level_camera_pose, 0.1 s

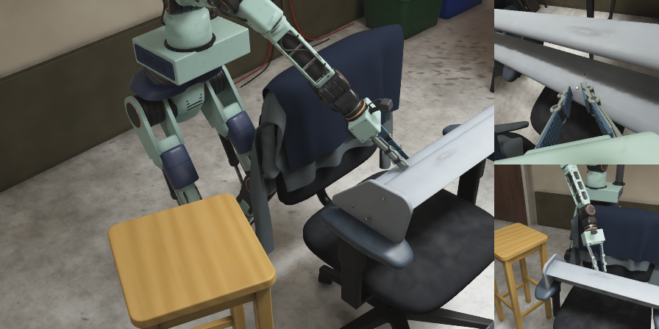R 324 1008 1349, 63 77 -10, -17 1 -99, 24. Camera 1757, -5 59 80, 100 8 0
R581752587563577490483501401024

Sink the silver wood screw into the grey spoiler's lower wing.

R580749587563577490483501401024
